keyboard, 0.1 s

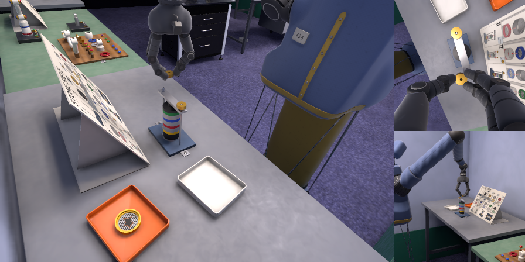R -53 306 628, 1 100 0, -97 1 -25, 15, tips 0 -19 176, 15 19 178, -15 19 177. Base. Camera 1347, 5 65 76, 100 -8 0

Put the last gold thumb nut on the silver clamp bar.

> a6 f4 q2 x14
